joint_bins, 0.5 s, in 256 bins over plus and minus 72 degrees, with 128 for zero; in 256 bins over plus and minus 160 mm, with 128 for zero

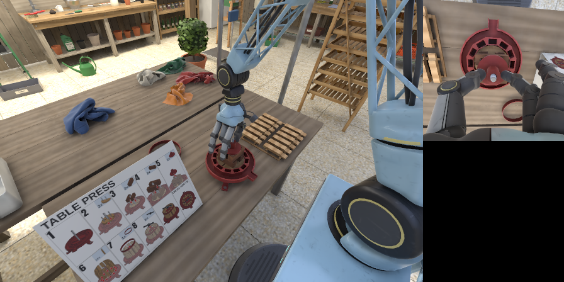R joints 25 25 10 124 -6 40 -98, 524 -134 182, -14 5 -99, 5 100 4, 32, tips 0 -29 176, 30 95 176, 0 26 178, -30 96 175. Torso joints 553. Camera 219 372 744, 46 -55 -70, -76 -65 2

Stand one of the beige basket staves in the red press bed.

129 123 129 127 129 134 127 70 128 126 128 128 146 116 128 130 128 128 145 116 128
